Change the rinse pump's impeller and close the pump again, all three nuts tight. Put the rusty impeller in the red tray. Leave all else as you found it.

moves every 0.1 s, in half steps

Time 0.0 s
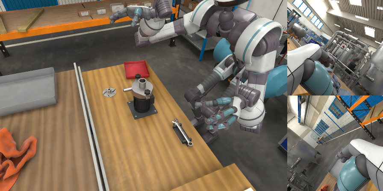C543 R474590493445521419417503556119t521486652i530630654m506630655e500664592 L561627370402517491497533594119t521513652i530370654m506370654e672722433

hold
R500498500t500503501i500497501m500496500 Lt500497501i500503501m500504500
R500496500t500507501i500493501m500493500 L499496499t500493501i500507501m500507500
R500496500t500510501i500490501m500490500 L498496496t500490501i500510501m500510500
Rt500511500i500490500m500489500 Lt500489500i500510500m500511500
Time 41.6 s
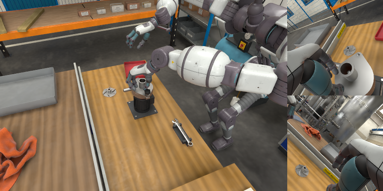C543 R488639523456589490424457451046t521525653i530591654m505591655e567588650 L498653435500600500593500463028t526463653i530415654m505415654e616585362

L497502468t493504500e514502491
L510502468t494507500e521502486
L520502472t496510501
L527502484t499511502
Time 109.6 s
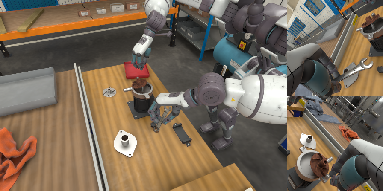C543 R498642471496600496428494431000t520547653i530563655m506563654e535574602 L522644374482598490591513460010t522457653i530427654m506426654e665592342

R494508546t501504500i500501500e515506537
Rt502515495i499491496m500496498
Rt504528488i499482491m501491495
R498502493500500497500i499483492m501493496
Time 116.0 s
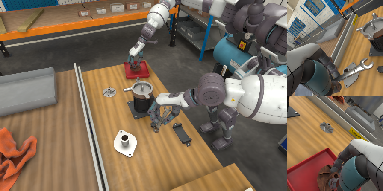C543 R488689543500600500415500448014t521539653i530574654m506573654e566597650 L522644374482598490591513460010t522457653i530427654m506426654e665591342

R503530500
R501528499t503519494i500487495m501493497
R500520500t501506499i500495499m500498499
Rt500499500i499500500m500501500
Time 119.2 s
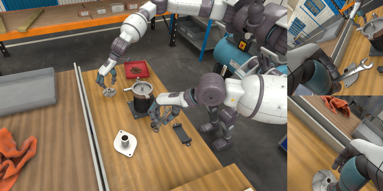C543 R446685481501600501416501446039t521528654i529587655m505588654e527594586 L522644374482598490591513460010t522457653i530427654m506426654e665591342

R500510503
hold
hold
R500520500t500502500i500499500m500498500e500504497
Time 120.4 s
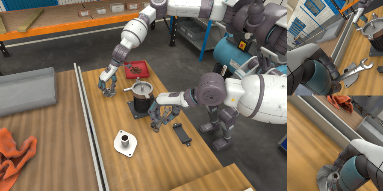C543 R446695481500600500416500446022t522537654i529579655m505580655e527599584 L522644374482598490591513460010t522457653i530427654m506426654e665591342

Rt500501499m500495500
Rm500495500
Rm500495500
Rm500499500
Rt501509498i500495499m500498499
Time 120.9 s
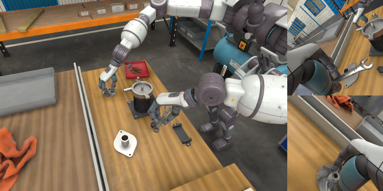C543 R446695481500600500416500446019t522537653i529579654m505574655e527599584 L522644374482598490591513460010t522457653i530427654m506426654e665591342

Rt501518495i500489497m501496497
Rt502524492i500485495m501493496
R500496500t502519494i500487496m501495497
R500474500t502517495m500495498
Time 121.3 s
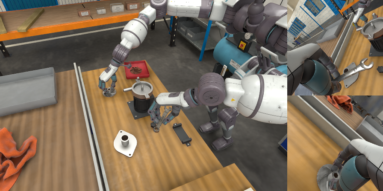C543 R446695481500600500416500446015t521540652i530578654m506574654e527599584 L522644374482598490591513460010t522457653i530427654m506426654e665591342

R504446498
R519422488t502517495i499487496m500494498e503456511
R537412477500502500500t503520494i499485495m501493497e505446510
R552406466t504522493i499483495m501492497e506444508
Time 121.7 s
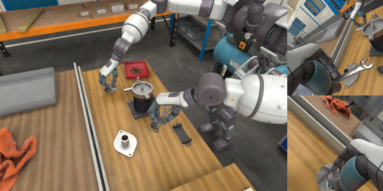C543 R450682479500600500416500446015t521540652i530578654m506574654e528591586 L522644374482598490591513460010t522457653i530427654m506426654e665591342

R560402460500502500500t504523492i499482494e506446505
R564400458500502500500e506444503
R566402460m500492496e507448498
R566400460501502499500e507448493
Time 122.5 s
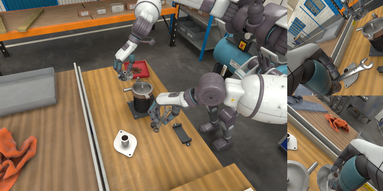C543 R479645460499600500414500448015t521541652i529578655m505573654e530570584 L522644374482598490591513460010t522457653i530427654m506426654e665591342

R600476437e499470453 Lt502483494i499513495
R593496441501502499500e496484451
R577504451e496488453
R548524471e496500469
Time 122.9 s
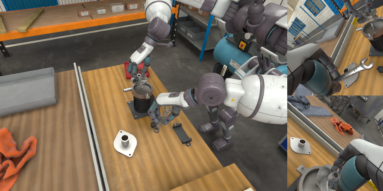C543 R498643448500600501414500450015t521541652i529578655m505573654e530566574 L522644374482598490591513460010t522457653i530427654m506426654e665591342

R519534488
R503528500
hold
hold
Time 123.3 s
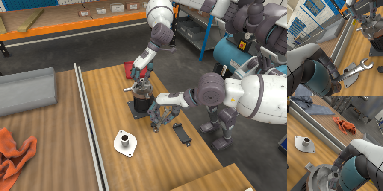C543 R501648446500600501414500450015t521541652i529578655m505573654e529568572 L522644374482598490591513460010t522457653i530427654m506426654e665591342

hold
R504510501496510504500
R506520503493520510500
R506528503
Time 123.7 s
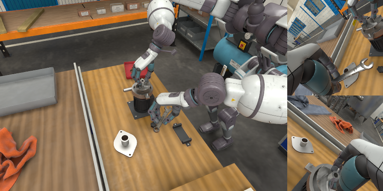C543 R501650447497600499410497456015t521541652i529578655m505573654e529569571 L522644374482598490591513460010t522457653i530427654m506426654e665591342

R501524501499506504500
R500524500e497510495
R503524500500500500500e498506493
R501518501
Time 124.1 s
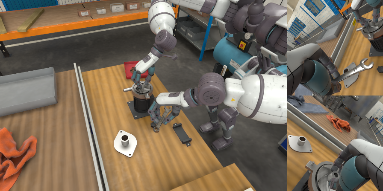C543 R501655447495600498409495458015t521541652i529578655m505573654e528571570 L522644374482598490591513460010t522457653i530427654m506426654e665591342

hold
hold
hold
R500506500
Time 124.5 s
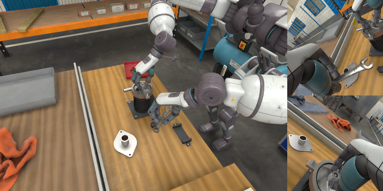C543 R501656447495600498409495458015t521541652i529578655m505573654e528572570 L522644374482598490591513460010t522457653i530427654m506426654e665592342

R500514500i500481493m501493497
R500520500
R501520499
R503512500
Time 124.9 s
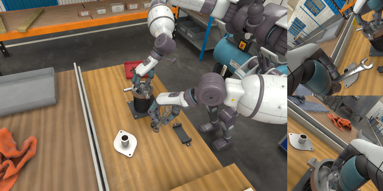C543 R501659447495600498409495458014t521541652i530578655m506573654e527574570 L522644374482598490591513460010t522457653i530427654m506426654e665592342

R501508501
R500502500
R500498500t503517495i500486495m500494498
Rt501506499i500495499m500498500
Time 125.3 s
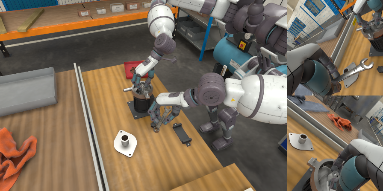C543 R501659447495600498409495458015t521541652i530578655m505574654e527574570 L522644374482598490591513460010t522457653i530427654m506426654e665592342

Rt500499500i500501500m500501500
hold
Ri500501500
Rt500499500i500501500m500501500
Rt500497500i500503500m500503500
Rt501492500i499507499m500510499
Rt501487501i500508500m501513500
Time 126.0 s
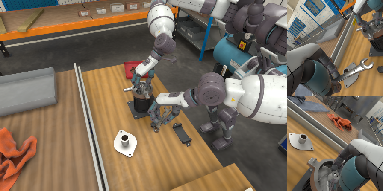C543 R501659447495600498409495458023t520538652i530583655m505579654e527574570 L522644374482598490591513460010t522457653i530427654m506426654e665592342

Rt502486501i500505500m500509500
Rt502487501i500501500
Rt502490501i500499500
R503486500t503491501e503486503
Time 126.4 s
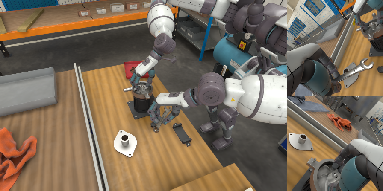C543 R501659447495600498409495458039t520528652i530588655m505588654e527574570 L522644374482598490591513460010t522457653i530427654m506426654e665592342

R503464500e506476503
R500448506500494500500t501503500i500497500m500497500e508474518
R495446517501482499500i500496500m500496500e511476539
R488454532503464497500e513484563
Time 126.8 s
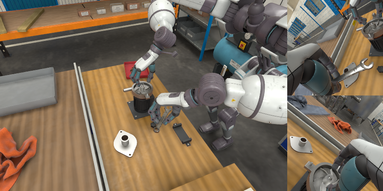C543 R501650448495600498412495453039t522526653i530585655m505585654e529569574 L522644374482598490591513460010t522457653i530427654m506426654e665591342

R481464545504448496500t500505500e517490583
R479472551503440494500t500504500e517502583
R480472549503440494500t500504500
R484482545501446496500t500501500i500498500
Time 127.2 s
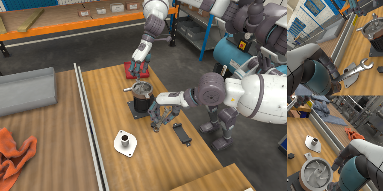C543 R497643458498600500437499422032t522531653i530583655m505584654e532568590 L522644374482598490591513460010t522457653i530427654m506426654e665591342

R485500538501454496500t500507499i500494499m501497500
R487518526501466496500t500501500i501500500m500499500
R494534513i500502500e498522509
R499534504e497514500
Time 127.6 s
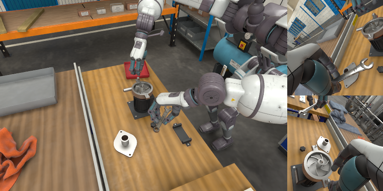C543 R495645464500600500458500409028t522534653i530582654m506582654e533574596 L522644374482598490591513460010t522457653i530427654m506426654e665591342

R500520500500500500500m500501500e499504499 Lt501483495i499512496
hold
hold
hold
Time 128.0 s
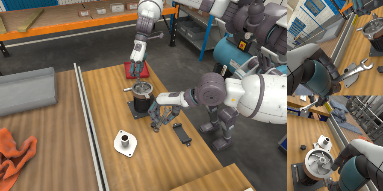C543 R495648464500600500458500409030t521533653i530583654m506583654e533574596 L522644374482598490591513460010t521457653i529427654m506426654e665591342

hold
R499518499i500499500
R499534499500502500500i500499500
R500542500t500505500i500497500m500499500
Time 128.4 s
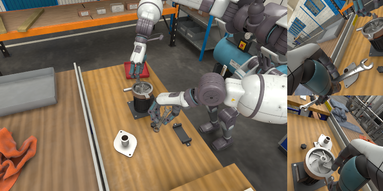C543 R495652463500600500458500409030t521533653i530583654m506583654e532576595 L522644374482598490591513460010t521457653i529427654m506426654e665591342

R500534500t500501500i500499500
R500520500t500503500i500496500m500496500
R500508500t500503500i500495500m500496500
Rm500496500
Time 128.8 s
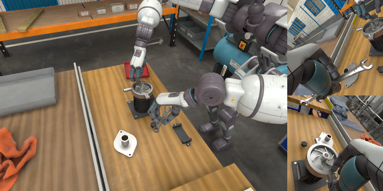C543 R495656463500600500457500410023t522536653i530579655m506580654e532578595 L522644374482598490591513460010t521457653i529427654m506426654e665591342

Rt500503500i500495500m500495500
R499500501t500503500i500495500
Rt500503500i500495500m500495500
Rt499503500i500495500m500495500
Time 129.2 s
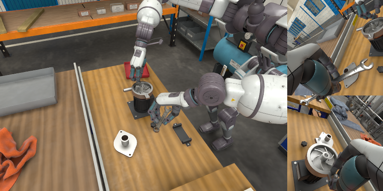C543 R495657464500600500457500410014t522540653i530573655m506575654e532579595 L522644374482598490591513460010t521457653i529427654m506426654e665591342

Rt499504500i500495500m500495500
Ri500495500m500495500
Rt500499500i500494500m500495500
Rt501503499i500497499m500499499
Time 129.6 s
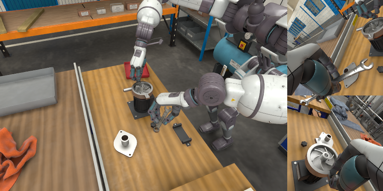C543 R495656463500600500457500410007t521542653i530568655m505570655e532578595 L522644374482598490591513460010t521457653i529427654m506426654e665591342

Rt501510497i500494497m501498498
R501498501t502516495i500492496m501497498
R501478501t501516495i499491496m501496498e503486500
R501456496500496500500m500495498e504476498
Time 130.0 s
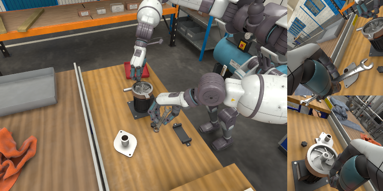C543 R495655464500600500457500410004t522545652i530567654m506570654e532577595 L522644374482598490591513460010t521457653i529427654m506426654e665591342

R506454481500480500500i499491496m500494497
R514464464500464497500t502514496
R517482451501448496500
R518490441501440496500
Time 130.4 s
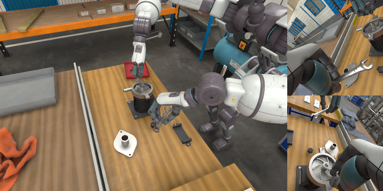C543 R497647459500600500474500403003t521545652i530567654m505570654e530578590 L522644374482598490591513460010t521457653i529427654m506426654e665591342

R520500442500440497500
R519506449500446497500e481544434
R511520470500466497500e489530458
R504530487e495518479
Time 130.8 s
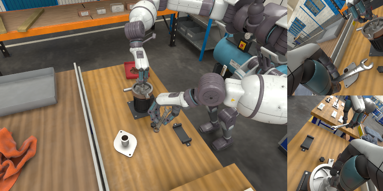C543 R501649447502600501516501401003t522545652i530567654m505570654e526587578 L522644374482598490591513460010t521457653i529427654m506426654e665591342

R500524500
hold
hold
R500500500
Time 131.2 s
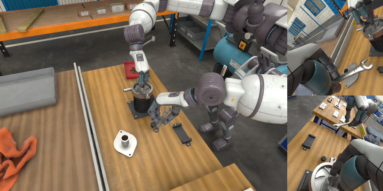C543 R501652447502600501517500401003t522545652i530567654m505570654e526588578 L522644374482598490591513460010t521457653i529427654m506426654e665591342

hold
R501504499500500503500
R503508497
R503510497500500503500
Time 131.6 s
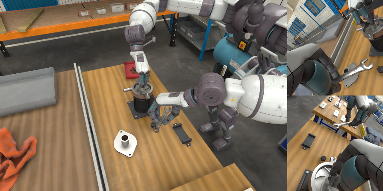C543 R501652447501600501517501401003t522545652i530567654m505570654e526588577 L522644374482598490591513460010t521457653i529427654m506426654e665591342

R501510499
R500508500
R501506501
hold
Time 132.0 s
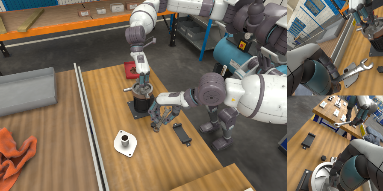C543 R501653447500600501517501401003t522545652i530567654m505570654e526589577 L522644374482598490591513460010t521457653i529427654m506426654e665591342

hold
R497506500
R496506499
hold
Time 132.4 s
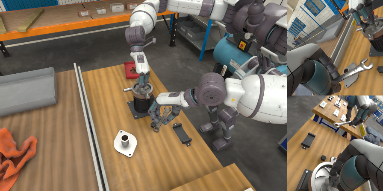C543 R501653446500600501517501401003t522545652i530567654m505570654e526589577 L522644374482598490591513460010t521457653i529427654m506426654e665591342

hold
hold
R501506499
R504506498
hold
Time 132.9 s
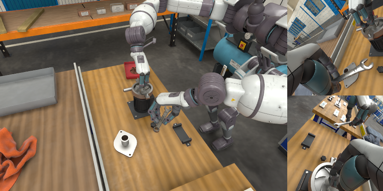C543 R501653446500600501517501401003t522545652i530567654m505570654e526589577 L522644374482598490591513460010t521457653i529427654m506426654e665591342

hold
hold
R500506503
R503506503
hold
